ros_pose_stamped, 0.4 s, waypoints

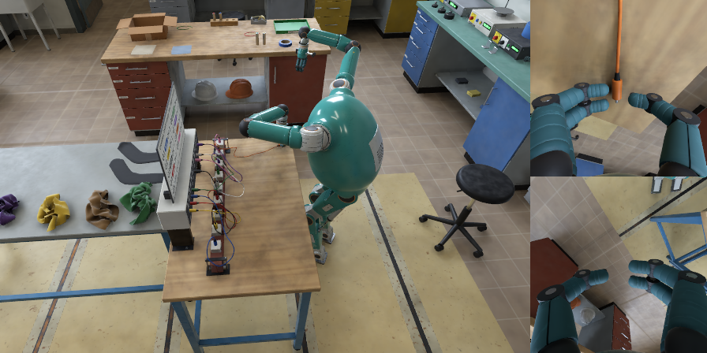R 395 -491 276, 1 0 -100, 1 100 0, 25, tips 0 -21 130, 12 20 130, -12 20 131. L 340 -55 14, 1 0 -100, 82 -57 1, 24, tips 0 21 129, 12 -20 130, -12 -20 130. Base. Camera -272 1408 1300, 31 -64 -70, -90 -43 -1
right_pose: {position: {x: 0.3947, y: -0.4910, z: 0.2760}, orientation: {x: 0.003, y: 1.000, z: -0.002, w: 0.003}}
right_gripper: {position: 0.0245}
right_thumb: {thumb_x: 0.0000, thumb_y: -0.0214, thumb_z: 0.1296}
right_index: {index_x: 0.0115, index_y: 0.0202, index_z: 0.1300}
right_middle: {middle_x: -0.0115, middle_y: 0.0202, middle_z: 0.1306}
left_pose: {position: {x: 0.3402, y: -0.0549, z: 0.0143}, orientation: {x: 0.885, y: 0.465, z: 0.003, w: 0.002}}
left_gripper: {position: 0.0235}
left_thumb: {thumb_x: 0.0000, thumb_y: 0.0208, thumb_z: 0.1290}
left_index: {index_x: 0.0115, index_y: -0.0199, index_z: 0.1304}
left_middle: {middle_x: -0.0115, middle_y: -0.0198, middle_z: 0.1305}
base: {forward: 0.0000, left: 0.0000, turn_left: 0.000}

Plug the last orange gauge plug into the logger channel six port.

right_pose: {position: {x: 0.3941, y: -0.4912, z: 0.2759}, orientation: {x: 0.003, y: 1.000, z: -0.002, w: 0.003}}
right_gripper: {position: 0.0258}
right_index: {index_x: 0.0115, index_y: 0.0199, index_z: 0.1300}
right_middle: {middle_x: -0.0115, middle_y: 0.0205, middle_z: 0.1305}
left_pose: {position: {x: 0.3402, y: -0.0549, z: -0.0017}, orientation: {x: 0.885, y: 0.466, z: 0.003, w: 0.003}}
left_gripper: {position: 0.0237}
left_thumb: {thumb_x: 0.0000, thumb_y: 0.0211, thumb_z: 0.1288}
left_index: {index_x: 0.0115, index_y: -0.0204, index_z: 0.1304}
left_middle: {middle_x: -0.0115, middle_y: -0.0197, middle_z: 0.1301}
base: {forward: 0.0000, left: 0.0001, turn_left: 0.001}
